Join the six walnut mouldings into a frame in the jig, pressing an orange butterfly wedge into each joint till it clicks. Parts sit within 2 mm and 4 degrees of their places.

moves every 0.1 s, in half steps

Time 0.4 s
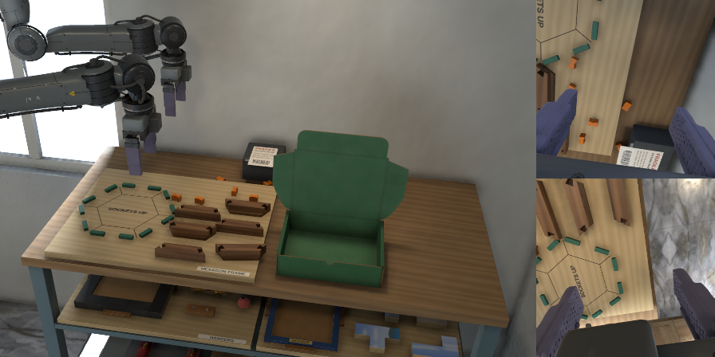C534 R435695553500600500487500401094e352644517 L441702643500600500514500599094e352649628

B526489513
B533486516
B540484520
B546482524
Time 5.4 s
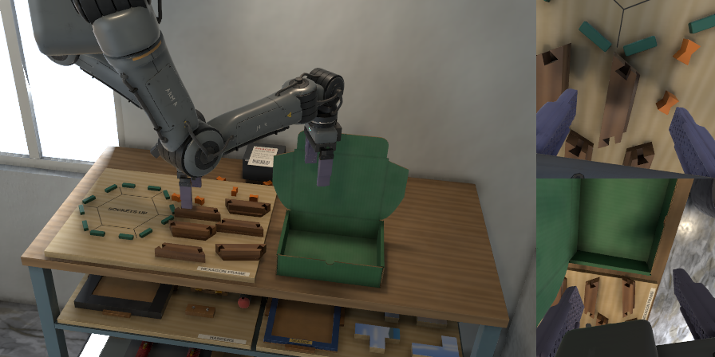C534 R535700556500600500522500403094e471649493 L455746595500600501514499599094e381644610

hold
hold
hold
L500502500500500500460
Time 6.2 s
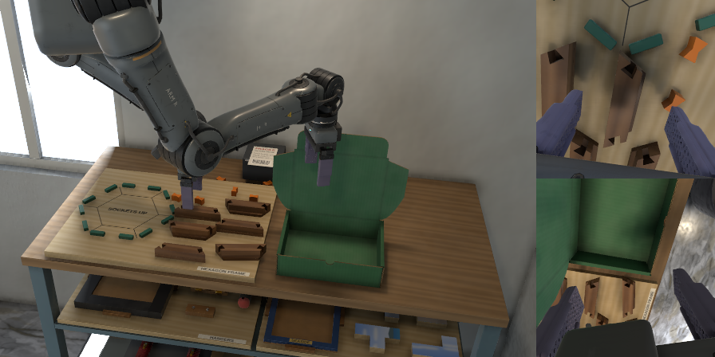C534 R535700556500600500522500403094e471649493 L457747594500600500514500599077e382644609

L521524495
L519538496
L514542497
L507540497
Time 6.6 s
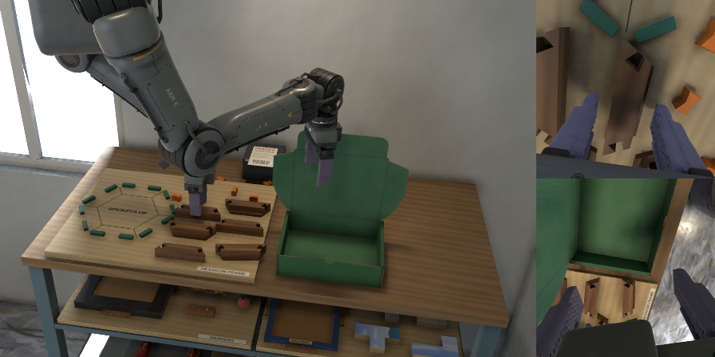C534 R536700556500600500522500403094e471649493 L460755593500600500514500599054e388648609

L501526498
L500512500500500500460
L499504502500500500460
L500502500500500500460
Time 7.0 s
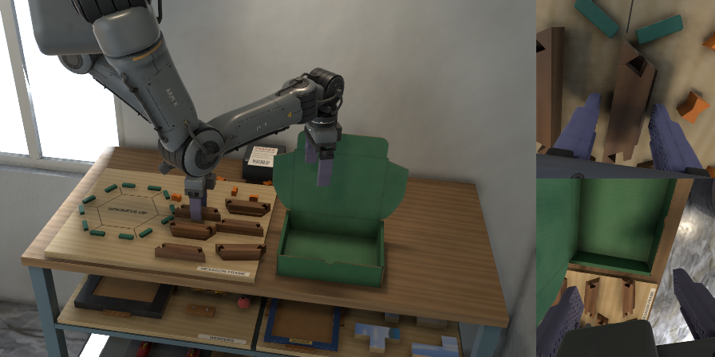C534 R535700556500600500522500403094e471649493 L460757593500600500514500599043e390648609

L500502500500500500460
L500500500500500500464
L500500500
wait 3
L500490500
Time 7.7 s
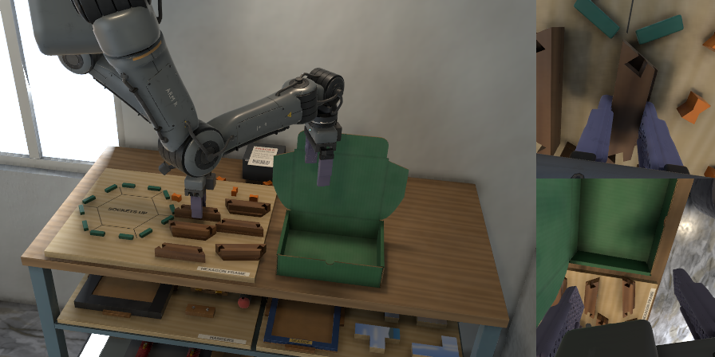C534 R535700556500600500522500403094e471649493 L460758593500600500514500599028e390648608

L497476501500502500500
L493458500500506500500
L483446500500510500500
L458460498500520500500
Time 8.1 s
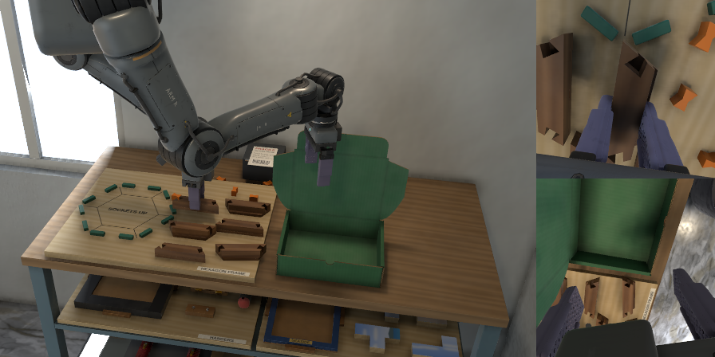C534 R536700556500600500522500403094e471649493 L459751593500600500517500598028e385646610

L435482496500530500500
L420494496500534500500
L416498495500534500500
L416500495500534500500
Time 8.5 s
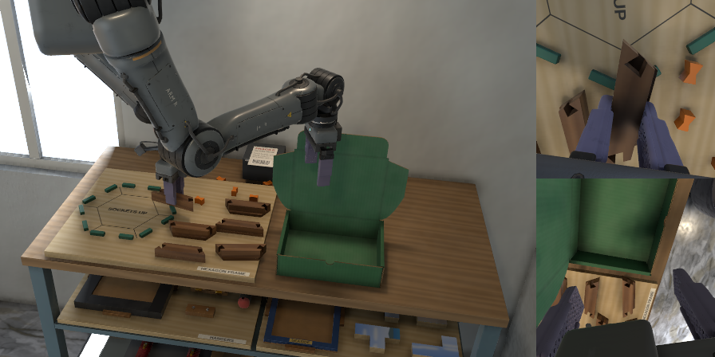C534 R535700556500600500522500403094e471649493 L445747592500600500539500592028e376637621

L416500495500536500500
L413500496500534500500
L413500496500534500500
L414500494500534500500
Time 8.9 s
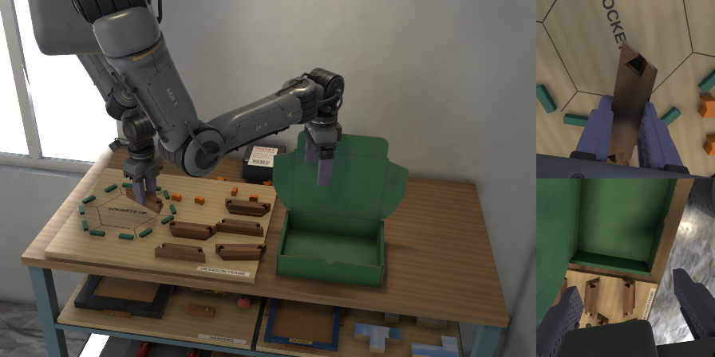C534 R535700556500600500522500403094e471649493 L423747591500600500565500576028e373628632

L416500495500534500500
L414500494500534500500
L416500495500534500500
L417502496500534500500
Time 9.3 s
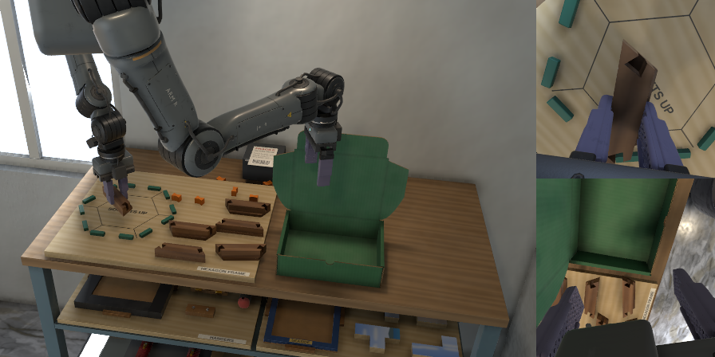C534 R535700556500600500522500403094e471649493 L406746590500600500580500559028e371622637

L425502496500534500500
L445508496500528500500
L468512497500518500500
L488512499500508500500
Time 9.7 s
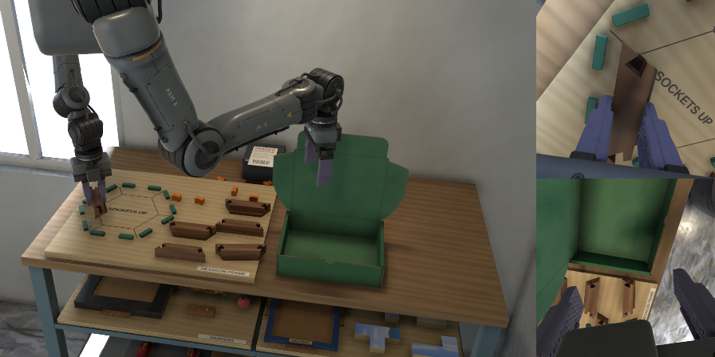C534 R535700556500600500522500403094e471649493 L391748589500600500592500538028e370621638

L496508499
L500504500
hold
hold
L500500500
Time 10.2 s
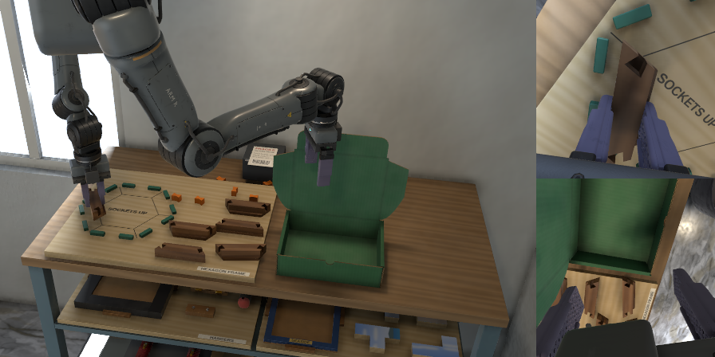C534 R535700556500600500522500403094e471649493 L391749589500600500593500537028e370621637

L498502499
L494510498500502500500
L491518499
L490524498
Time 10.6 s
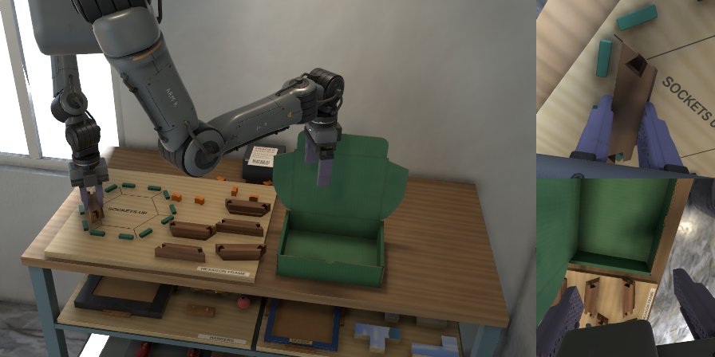C534 R535700556500600500522500403094e471649493 L390752589500600500593500537028e370622636

L488528496
L491524496
L494518498
L496510499
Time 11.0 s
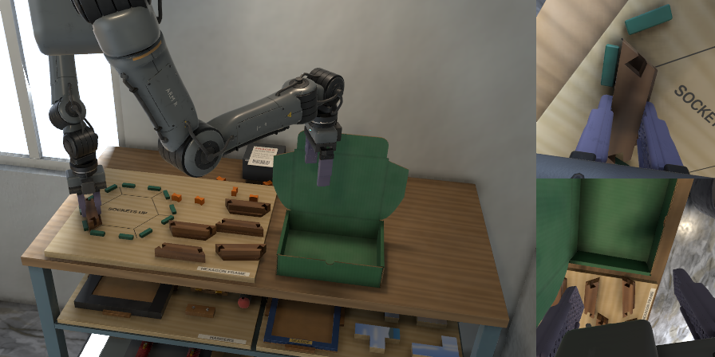C534 R535700556500600500522500403094e471649493 L388757588500600500593500537028e370625632

L495506497500500500512
hold
hold
hold
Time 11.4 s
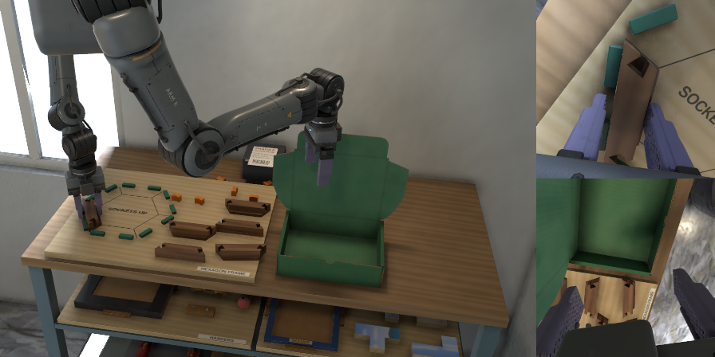C534 R535700556500600500522500403094e471649493 L387758588500600500593500537040e370626632

hold
hold
L500488500
L503474499500498500514
L512460494500490500500
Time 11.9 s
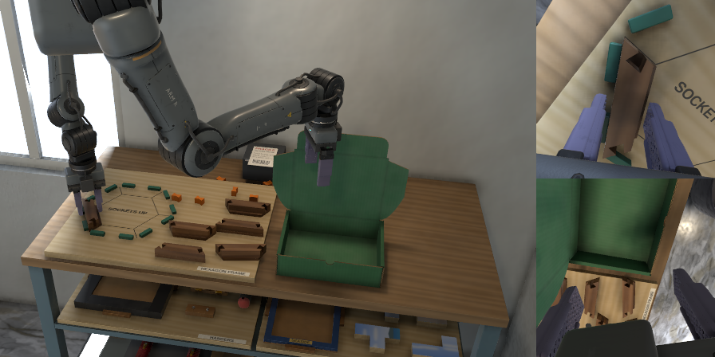C534 R535700556500600500522500403094e471649493 L387755588500600500593500537040e370624633

L529454483500480500500
L551468469500472500500
L567488456500468500500
L577498452500466500500
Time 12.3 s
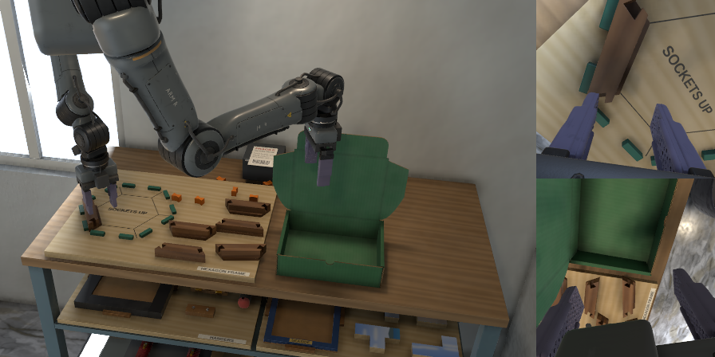C534 R535700556500600500522500403094e471649493 L398748581500600500584500555054e368624631

L577498452500464500500
L576500453500464500500
L577500452500466500500
L577500452500466500500
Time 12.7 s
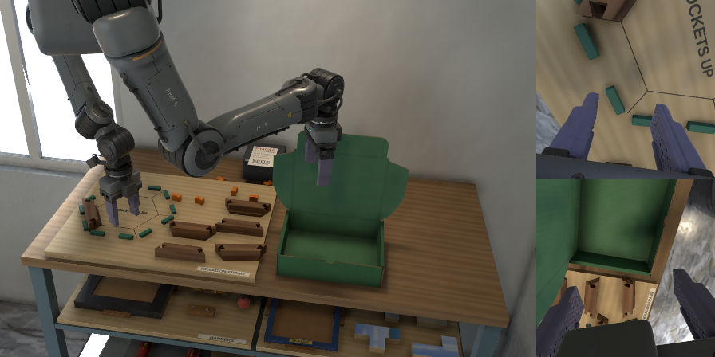C534 R535700556500600500522500403094e471649493 L415748570500600500566500575054e370633620

L578500454500464500500
L576500453500464500500
L576500453500466500500
L577500452500466500500
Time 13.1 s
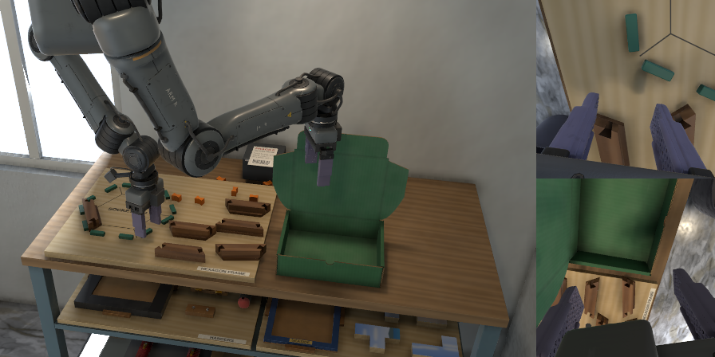C534 R535700556500600500522500403094e471649493 L432748560500600500543500590054e375641606

L575500455500464500500
L565500460500466500500
L551500469500470500500
L530500482500480500500
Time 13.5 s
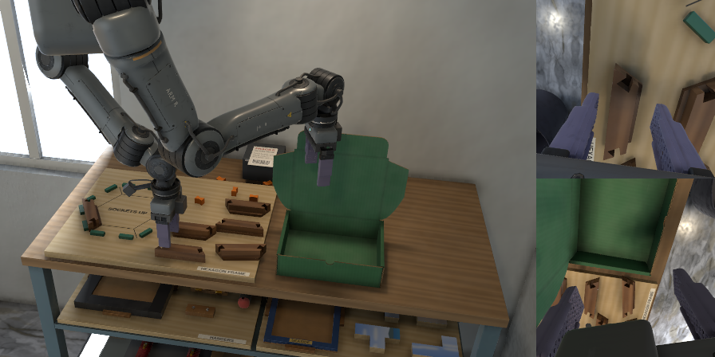C534 R536700556500600500522500403094e471649493 L447748551500600500519500598054e383648593

L512500494500492500500
hold
hold
hold
L515508496
